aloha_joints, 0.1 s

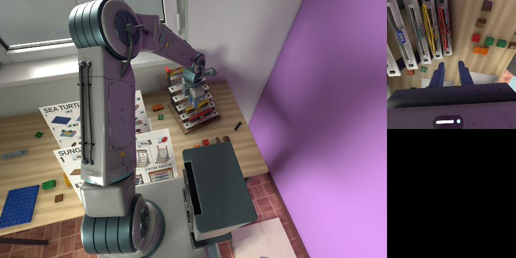R joints 100 42 -27 100 27 44 -157, -202 -460 228, 0 -1 -100, -29 96 -1, 28. Torso joints 593. Base. Head -102 57. Camera -91 83 868, -11 -53 -84, -98 20 0
[1.746, 0.741, -0.472, 1.740, 0.463, 0.764, -2.742, 0.25, 0.593, 0.000, 0.000, 0.000, -1.776, 0.999]

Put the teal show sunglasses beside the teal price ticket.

[1.731, 0.710, -0.489, 1.771, 0.462, 0.772, -2.747, 0.28, 0.594, 0.000, 0.000, 0.000, -1.775, 0.999]
